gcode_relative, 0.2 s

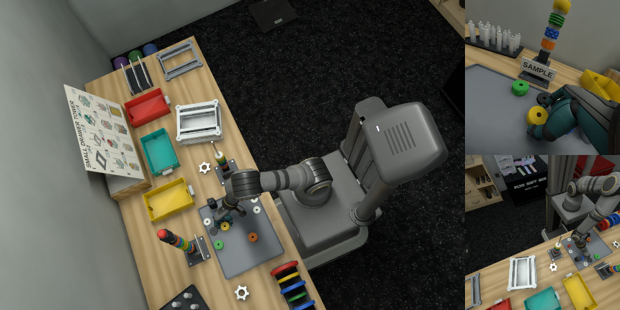R 428 -48 761, 6 41 -91, 99 -15 0, 20, tips 13 17 104, 13 61 105, 6 37 55. Base. Camera 290 330 2268, -1 -40 -92, -91 38 -16

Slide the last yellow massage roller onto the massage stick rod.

G91 G1 X-0.1 Y-0.5 Z12.0 A0.0 B0.0 C0.0 S5.2
M100 (middle) 0.0 0.0 -1.5
